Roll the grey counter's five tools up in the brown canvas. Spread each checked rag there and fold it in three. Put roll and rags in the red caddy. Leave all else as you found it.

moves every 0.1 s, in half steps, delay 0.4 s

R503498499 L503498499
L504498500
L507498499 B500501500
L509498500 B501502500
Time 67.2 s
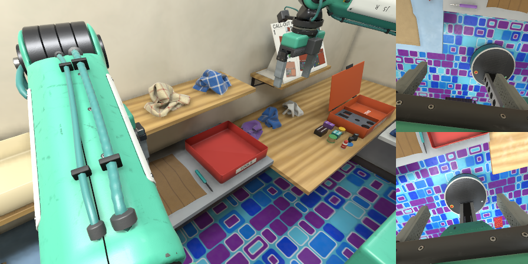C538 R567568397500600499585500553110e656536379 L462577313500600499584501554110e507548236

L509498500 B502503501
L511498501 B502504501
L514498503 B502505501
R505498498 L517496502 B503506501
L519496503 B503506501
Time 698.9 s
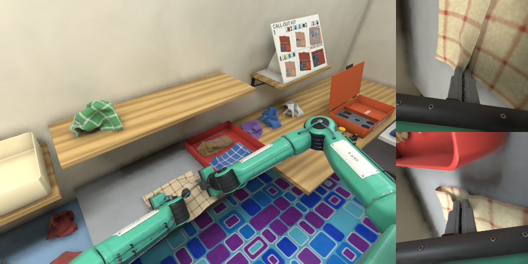C538 R499690405452570553541571443002e609621403 L455688372448570550541571443002e433617273

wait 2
R502508496 L502508496
R503506495 L503508495
R506506494 L504508493
R506506494
L503506495
R502504496
R502500496 L502502496
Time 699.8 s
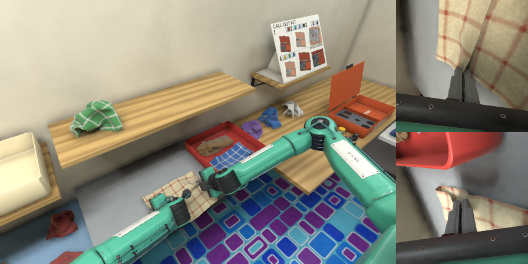C538 R500690404453570554541571444002e609621403 L455688371448569550541571444002e433617273

R504498497498500499510 L502498496498500499508
R504494497498500499508 L502494496
R504490497500500500512 L504490497498500499513
R504494497 L504492497
R502494496500500500503 L504494497500500500500
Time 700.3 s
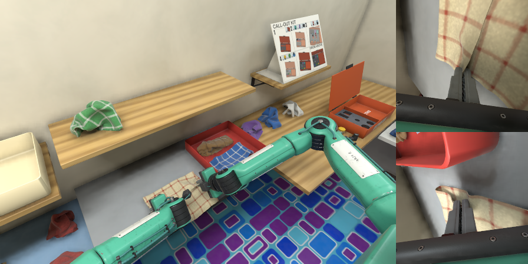C538 R500690403453570553542571443002e609621403 L456688371449570550541571443002e433617273

R502494496 L503494495
R503496495500500500504 L503496495500500500506
R505496496 L504496497
R505498496 L506498497501502498500
R507496495501502498500 L508498493502504496500
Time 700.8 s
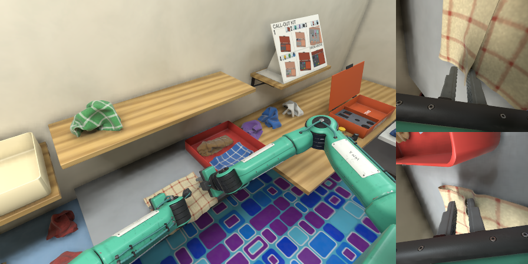C538 R501688403453570553542571443018e610620403 L456687370449570549542570443016e433616272

R512494490502504496500 L510496489506506494500
R516494486502506496500 L515494485506508492500
R518492483502506496506 L517494480504510493506
R521490477502504496500 L519492476503508495500e492494477
R524490472501502498509 L523490474502504496504
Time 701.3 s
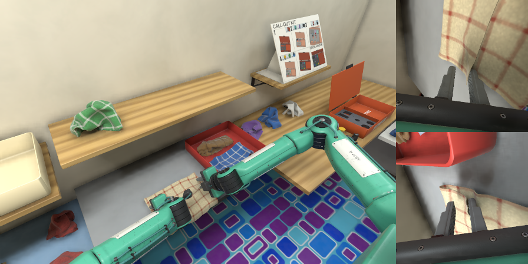C538 R502688402454571553542571443022e610619403 L457686369451571550542570442022e432616271

R527492467e504490500 L527492467
R528494465 L529494463
R530496461 L528498460
R530502460 L529502459
R529504459 L530504460502500501500
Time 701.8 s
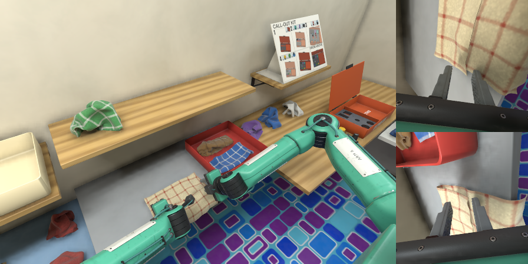C538 R508686396458571556542570442032e610617403 L463684363458571556542570442033e429615264

R527506462502500501500 L530506461504500502500
R523510469507500504500 L523510469506500506500
R518514475511502508500 L517512477511500508500
R511514483517502511500 L512516486516500513500e502522513
R507516490520500513500 L505516491518500514500
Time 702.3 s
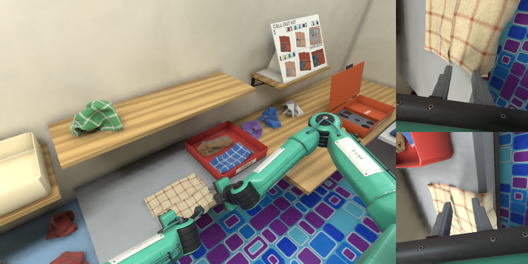C538 R515686385458571556542570443032e612618404 L471685352458571557542571443033e428617261

R505514496519500515500e480518499 L506514494518500514500
R505510496516500513500e477504497 L505510496516500513500
R503504495510500507500e477484497 L502506496510500507500
R502502496505500503500e474478493 L501502498505500503500
Re484482496
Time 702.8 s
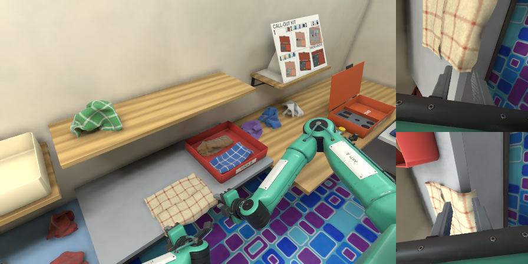C538 R519690380452558565534581453032e608624403 L474689348452558566534581453033e429624263

hold
hold
R503500499
hold
hold
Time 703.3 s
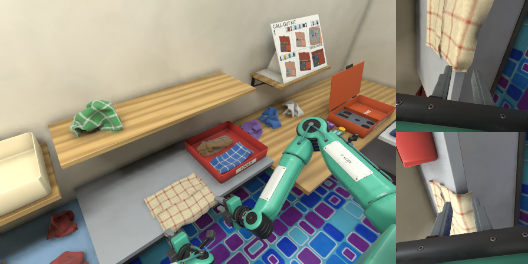C538 R519691380449551569530586459032e603620402 L474690347449551569530586459033e429626264

R499506497502500501510e480488494 L502506501501500503510
R498512499504500502518e470474493 L503512504503500504518
R495512504e475482491 L500514504
R494510508e485492494 L496512507
R495510509e488490496 L495510509
R494508511e488488496 L494506511
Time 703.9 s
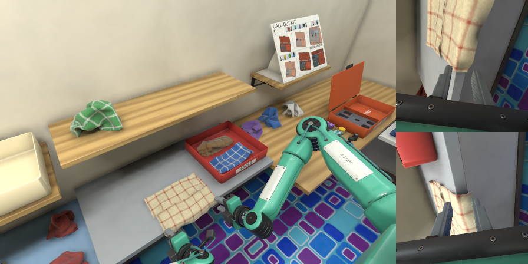C538 R519692380449550569530586459044e600618401 L474691348449550570529586459043e429628265

R497510505e490496497 L495510504
R497506501500500500503e492496498 L499508502
R500506500e492494498 L500504500
R503504499 L502502501
L503502499
